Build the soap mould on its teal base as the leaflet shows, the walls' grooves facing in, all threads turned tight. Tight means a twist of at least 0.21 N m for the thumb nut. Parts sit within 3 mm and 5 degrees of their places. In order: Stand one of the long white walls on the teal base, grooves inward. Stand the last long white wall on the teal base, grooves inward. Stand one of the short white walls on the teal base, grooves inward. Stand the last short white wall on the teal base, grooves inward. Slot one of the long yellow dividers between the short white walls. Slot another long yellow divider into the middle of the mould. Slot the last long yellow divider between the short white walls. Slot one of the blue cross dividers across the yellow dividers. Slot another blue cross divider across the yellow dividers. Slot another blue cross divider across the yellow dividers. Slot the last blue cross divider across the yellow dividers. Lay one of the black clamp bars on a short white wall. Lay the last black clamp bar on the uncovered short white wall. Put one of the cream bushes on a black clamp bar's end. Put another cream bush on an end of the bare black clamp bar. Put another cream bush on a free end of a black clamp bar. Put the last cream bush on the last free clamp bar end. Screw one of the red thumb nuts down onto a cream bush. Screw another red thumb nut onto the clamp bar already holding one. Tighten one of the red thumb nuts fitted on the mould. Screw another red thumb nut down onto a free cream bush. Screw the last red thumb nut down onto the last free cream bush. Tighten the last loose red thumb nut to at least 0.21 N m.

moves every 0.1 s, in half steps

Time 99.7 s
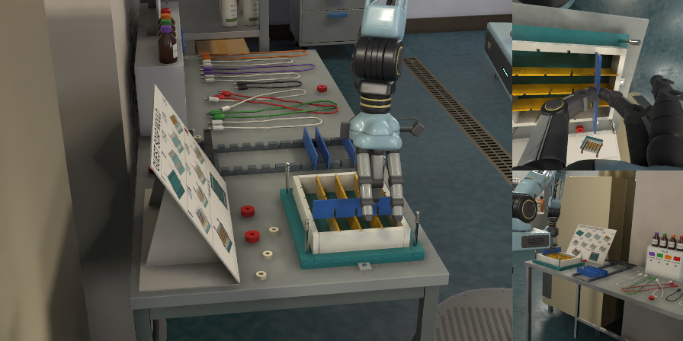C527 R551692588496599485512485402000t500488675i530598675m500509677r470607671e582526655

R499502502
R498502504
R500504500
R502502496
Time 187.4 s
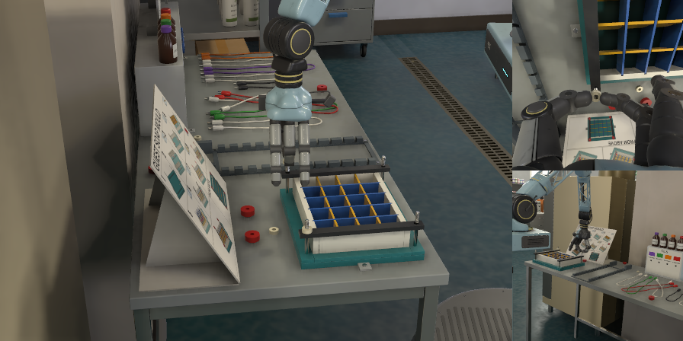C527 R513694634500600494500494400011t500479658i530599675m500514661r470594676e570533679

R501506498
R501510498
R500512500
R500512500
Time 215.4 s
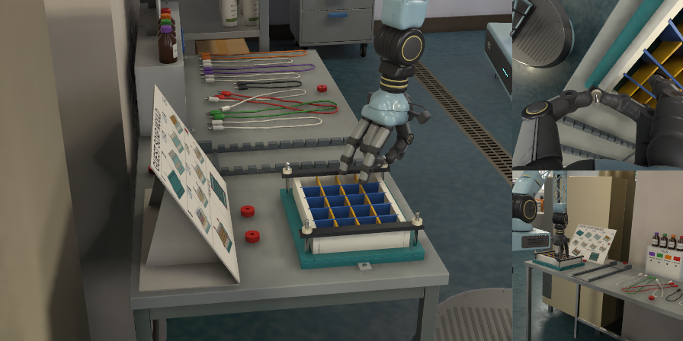C527 R567699640493600494422491438012t500480658i530595676m500515660r470595676e592517656

hold
Rt500503498m500494497
R500500500t500500501m500499500
R500498500t500499500m500501500
hold
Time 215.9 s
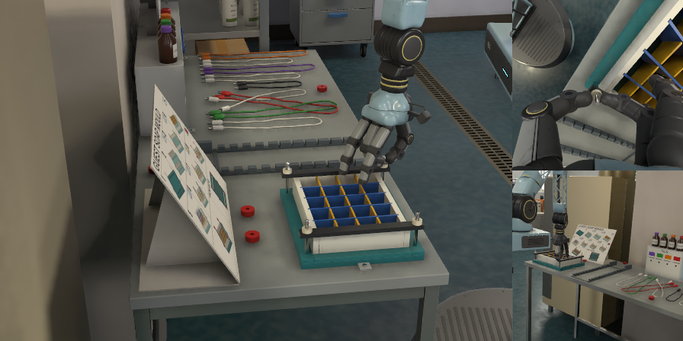C527 R567699640493600494422491438012t500479658i530595676m500515661r470595676e592517656

R500496500t500498500m500502500
Rt500496500i500512494m500506500r500512494
R499496502t500493500i500520489m500509500r500520489
R499494502t500491501i500520488m500511500
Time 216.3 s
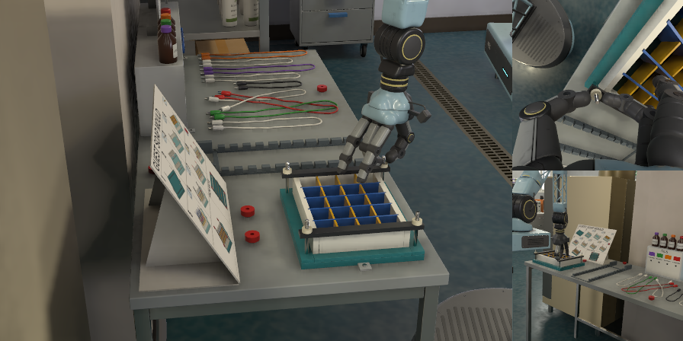C527 R567699640493600494422491438021t500476658i530605671m500520661r470605671e593516656

R500482500t500491501i500516489m500510500r500515490
R498464499t500494500i500511491r500512491
R486438496t500498499r500509493
R470420493i500504496
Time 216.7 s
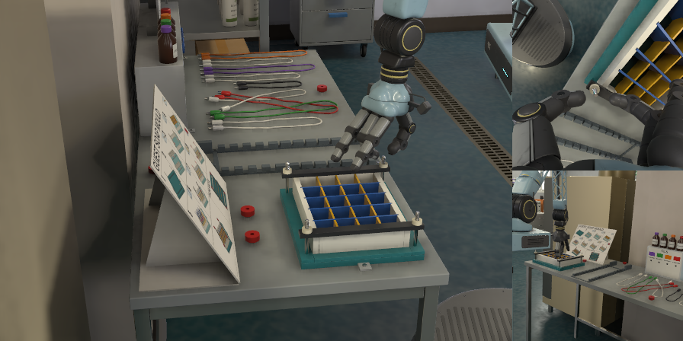C527 R566692640493600494422491438038t500468658i530622659m500529661r470622659e598512660

R447432486r500503498
R435458483i500502499
R440484483
R459494489
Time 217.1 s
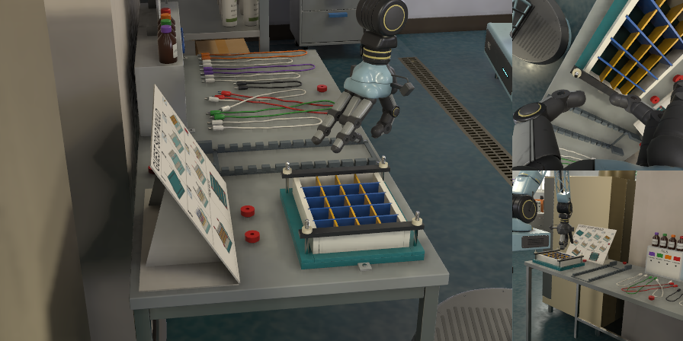C527 R555682637493600494422491438038t500469658i530625657m500530661r470623658e602508665

R482498496r500502498
Rr500502498
R498502499
hold
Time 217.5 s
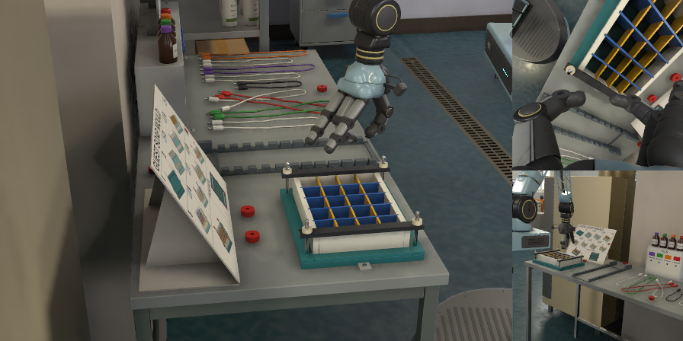C527 R552682636493600494422491438038t500469658i530625657m500530661r470623659e601509665

Rr500503497
Rt500497503m500502502
Rt500486513m500515512
Rt500464521m500537519
Rt500452517m500546515
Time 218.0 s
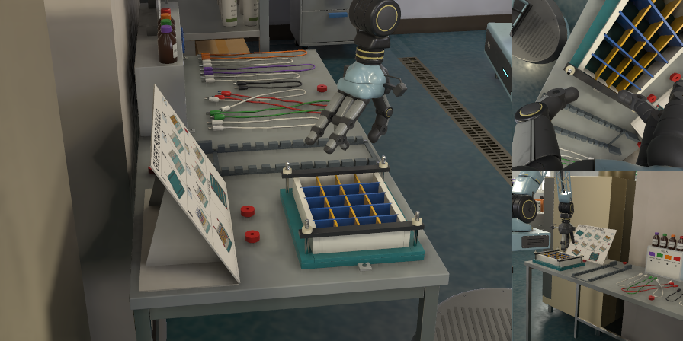C527 R552682636493600494422491438085t500447675i530625657m500555677r470623659e601509665

Rt500454506m500539506
hold
Rt500485497m500514498
Rt500494498
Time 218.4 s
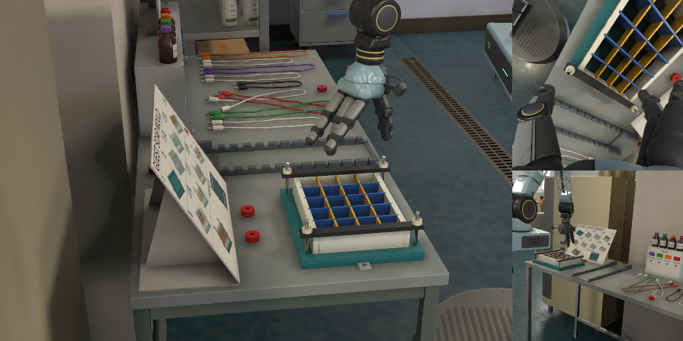C527 R552682636493600494422491438152t500409677i530625657m500588679r470623659e601509665

hold
R496500498500496500500t500502500m500496500r500502498
R490500493500486500500t500506499m500491500
R470500479500474500500t500509500m500489500
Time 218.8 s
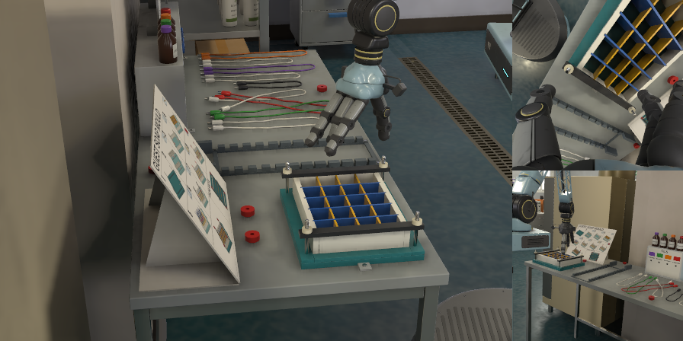C527 R551682636493600494425491435151t500411677i530625657m500585679r470622660e601509665

R444500459501464498500t500510499m500489499
R418498440501458498500t500510500m500490500
R400500425501456498500t500508500m500490500
R392500419500456500500t500507500m500490500
